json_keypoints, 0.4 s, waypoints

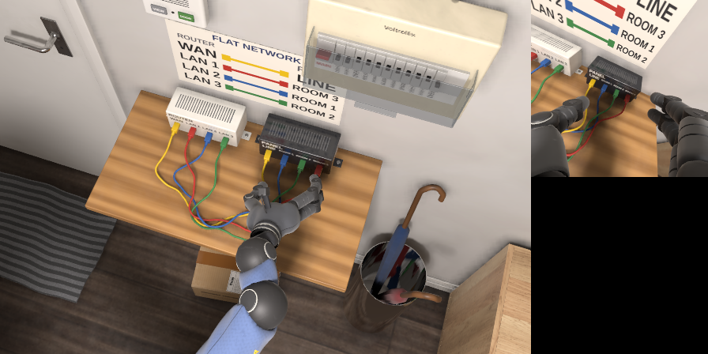R 568 -812 163, 78 -26 -57, -10 -95 29, 101, tips 0 -62 177, 15 61 179, -15 61 179. Base. Camera 34 -766 1432, 40 0 -91, 0 -100 0
{"arm": {"points": [474.4, -781.2, 231.6, 574.2, -754.6, 145.7, 562.2, -869.4, 181.1], "thumb": [0.0, -62.5, 177.4], "index": [15.2, 60.8, 178.7], "middle": [-15.2, 60.9, 179.2]}, "base": [0.0, 0.0, 0.000]}

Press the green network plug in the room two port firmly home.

{"arm": {"points": [413.4, -760.0, 262.1, 516.3, -709.8, 168.8, 499.1, -873.1, 221.0], "thumb": [0.0, -91.2, 177.4], "index": [15.2, 86.0, 179.6], "middle": [-15.2, 88.2, 178.7]}, "base": [0.1, 0.0, 0.000]}
